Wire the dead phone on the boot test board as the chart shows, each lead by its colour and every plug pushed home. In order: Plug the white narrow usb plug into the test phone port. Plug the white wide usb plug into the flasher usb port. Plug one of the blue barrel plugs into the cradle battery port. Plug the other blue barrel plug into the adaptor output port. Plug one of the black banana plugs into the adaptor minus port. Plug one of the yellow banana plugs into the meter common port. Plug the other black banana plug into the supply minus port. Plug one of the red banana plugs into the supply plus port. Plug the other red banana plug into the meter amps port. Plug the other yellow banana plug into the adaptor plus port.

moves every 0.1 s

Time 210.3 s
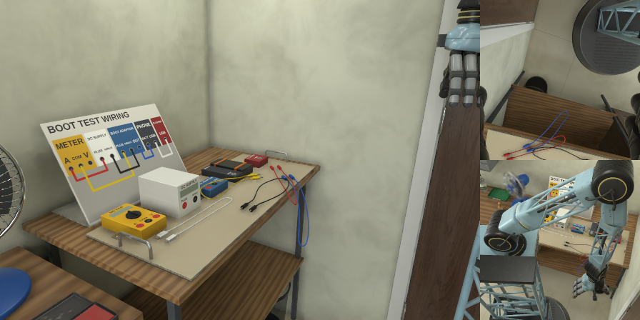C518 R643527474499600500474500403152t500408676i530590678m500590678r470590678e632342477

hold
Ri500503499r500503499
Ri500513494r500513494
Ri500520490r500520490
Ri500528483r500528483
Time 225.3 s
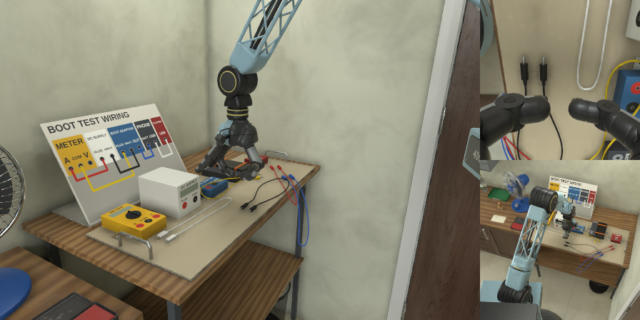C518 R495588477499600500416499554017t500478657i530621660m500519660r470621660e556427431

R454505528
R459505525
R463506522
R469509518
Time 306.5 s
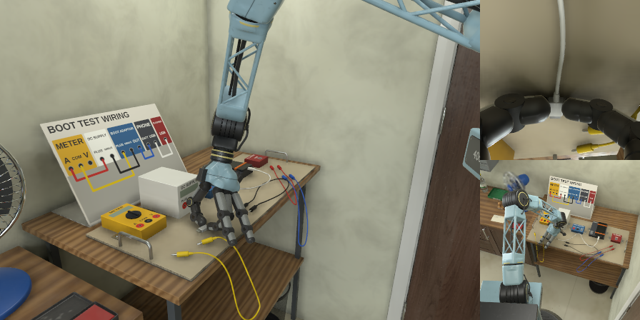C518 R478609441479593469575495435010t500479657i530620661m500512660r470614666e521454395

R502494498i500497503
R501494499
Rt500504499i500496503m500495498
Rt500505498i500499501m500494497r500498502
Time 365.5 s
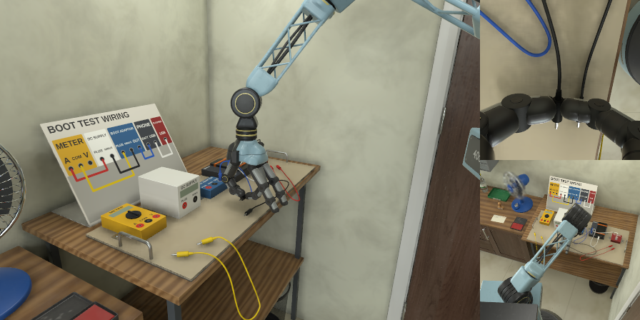C518 R504602472499600492585497447003t500484657i530608670m500510660r470609669e578444466

R502486506510491494500i500492504r500496502
R500483507515487493500
R499484507519485492500i500494503r500499500e469479459
R497487507521484492500i500494503r500497501e471485463
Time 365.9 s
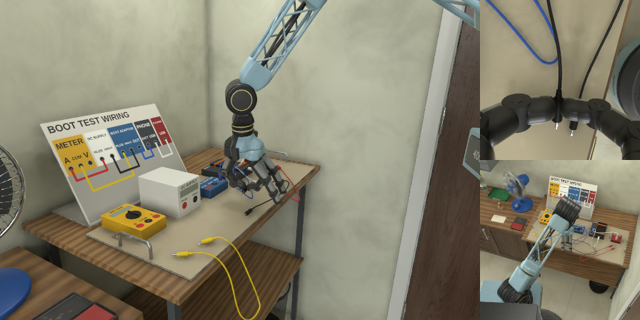C518 R505596476508599513592498462003t500484657i530599674m500510660r470604672e569436454

R496490506522484493500r500495502e471489463
R497492506523484495500e467490457
R496493504523483496500r500494503e466492454
R496492504523484497500e468495456
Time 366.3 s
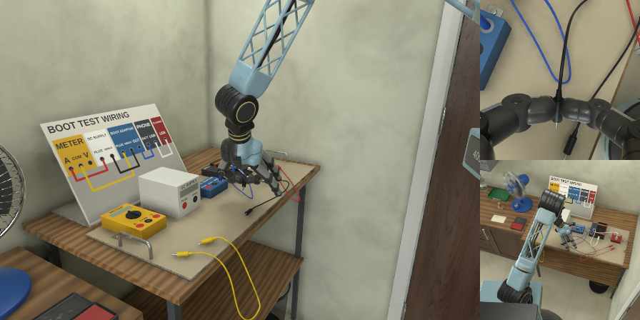C518 R503592479508589546599499485003t500484657i530595676m500510660r470599674e557431438

R497493505523485499500e472500462
R497494505522484501500e475505470
R497494505522484502500e478509478
R497495505522485503500e478515485
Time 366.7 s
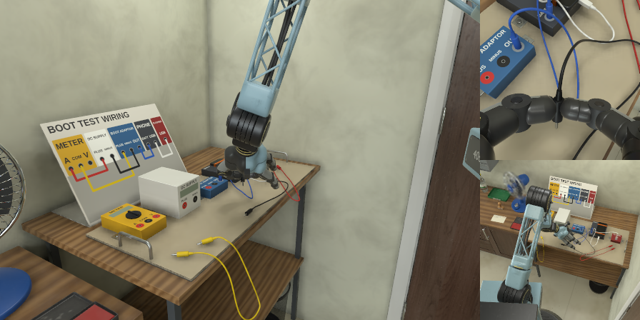C518 R502589483494570572600500508003t500484657i530595676m500510660r470595676e547432425

R496496506523485504500e477522491
R494496508524483506500
R488498511524483507500
R482502514524485508500
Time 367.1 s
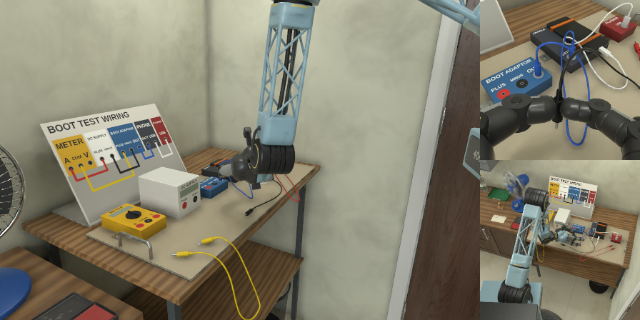C518 R500587486475546585596500528003t500484657i530595676m500510660r470595676e537443423

R476505517523487509500e466556495
R473507519521488509500e469558495
R472509518516490508500e477552499
R474511518512493506500e484543503
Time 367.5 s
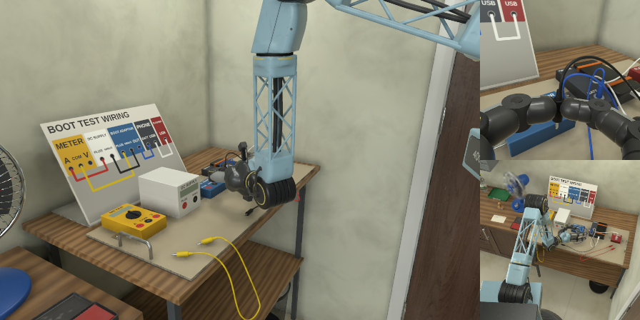C518 R488589495454512588589499546003t500484657i530595676m500510660r470595676e525465422

R478510515508496504500e490532504
R483508511504498502500
R490505506502499501500
hold
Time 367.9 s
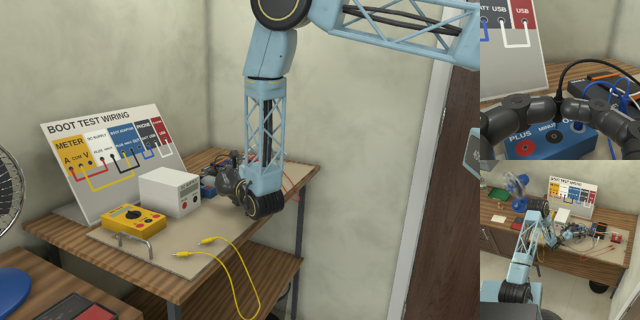C518 R481592501451504587587499549003t500484657i530595676m500510660r470595676e522475423

hold
hold
hold
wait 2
R500500500
